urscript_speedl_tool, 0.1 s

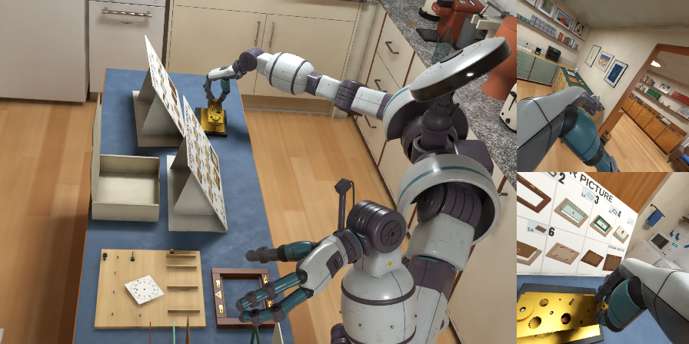R 17 1310 2298, -5 100 2, -90 -5 43, 16, tips 22 37 153, 34 70 155, 9 76 155. L 107 787 776, -90 44 3, 9 11 99, 119, tips 21 14 152, 30 -130 154, 6 -130 154. Base. Camera 1396, 9 58 81, 99 -15 0

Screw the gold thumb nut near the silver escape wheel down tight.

speedl(in_tool([0.000, 0.000, 0.000, 0.00, 0.00, 0.00]), a=5) # right
rq_move(255) # right
set_thumb([0.006, 0.013, -0.006]) # right
set_index([0.000, 0.000, 0.000]) # right
set_middle([-0.003, -0.011, -0.002]) # right
speedl(in_tool([0.000, 0.000, 0.000, 0.00, 0.00, 0.00]), a=5) # left
rq_move(0) # left
set_thumb([0.000, 0.000, 0.000]) # left
set_index([0.000, 0.000, 0.000]) # left
set_middle([0.000, 0.000, 0.000]) # left
set_base([0.000, 0.000, 0.00])
